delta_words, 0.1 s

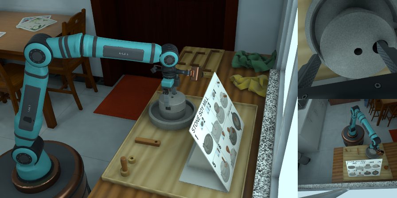R 46 852 1272, 0 100 1, 36 -1 93, 101. Camera 1759, -4 56 83, 100 7 0

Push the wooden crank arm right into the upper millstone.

R left 11 up 36 near 14 tipnear 1 ccw 1 tipright 3
